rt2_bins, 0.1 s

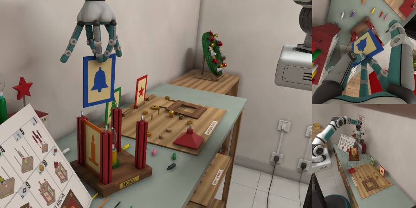R 634 373 354, -12 4 -99, -92 38 12, 1, tips 0 -5 145, 89 -29 145, 5 8 148, -6 9 148, -95 -31 143. Base. Camera 155 1086 526, 36 -87 -34, -91 -40 6

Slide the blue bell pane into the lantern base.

0 128 128 127 129 130 128 225 128 128 128 128 128 128 128 128 128 128 128 128 128 128 128 128 128 128
